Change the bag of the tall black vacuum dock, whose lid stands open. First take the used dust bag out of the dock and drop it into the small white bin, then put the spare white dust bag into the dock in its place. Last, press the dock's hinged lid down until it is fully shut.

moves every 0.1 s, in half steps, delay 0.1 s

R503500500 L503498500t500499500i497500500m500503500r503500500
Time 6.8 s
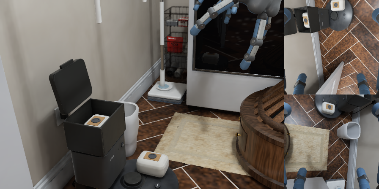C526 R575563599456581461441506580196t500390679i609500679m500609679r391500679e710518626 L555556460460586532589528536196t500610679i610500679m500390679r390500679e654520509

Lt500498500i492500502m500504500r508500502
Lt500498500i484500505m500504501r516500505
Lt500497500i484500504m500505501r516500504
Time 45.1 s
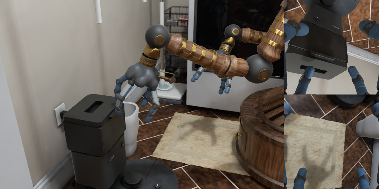C526 R575655599456581461441507580196t500390679i609500679m500609679r391500679e710610626 L484630502465594501572528437144t500586679i577500680m501423680r421500680e602605519

L556454481492498499500t500517500i525500498m499476499r479500499
L539468486t500514500i518500499m500481499r484500499
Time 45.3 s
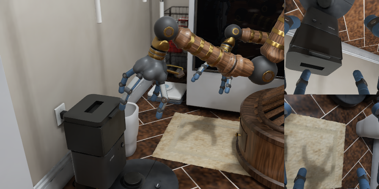C526 R575655599456581461441506580196t500390679i609500679m500609679r391500679e710610626 L491624500465594498573526436172t500597679i596500680m500405680r403500679e606606518

L521482492t500509500m500489499
L506492498499500498500r496500500
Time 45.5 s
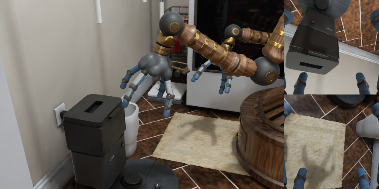C526 R575655599456581461441507580196t500390679i609500679m500609679r391500679e710610626 L495621498465594497573525436195t500607679i608500679m500392679r392500679e608607518

L501498502t500503500
Lt500501500
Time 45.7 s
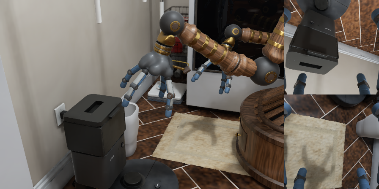C526 R575655599456581461441507580196t500390679i609500679m500609679r391500679e710610626 L495621498466594496573524436196t500609679i610500679m500391679r390500679e608607518

hold
hold
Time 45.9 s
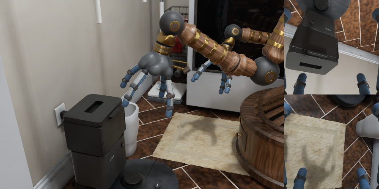C526 R575655599456581461441507580196t500390679i609500679m500609679r391500679e710610626 L495621498466594496573524436196t500610679i610500679m500391679r390500679e608607518

hold
hold
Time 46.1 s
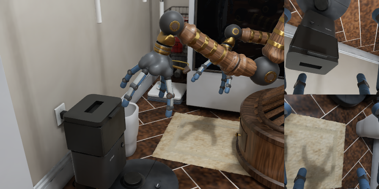C526 R575655599456581461441506580196t500390679i609500679m500609679r391500679e710610626 L495621498466594496573524436196t500610679i610500679m500391679r390500679e608607518

hold
hold
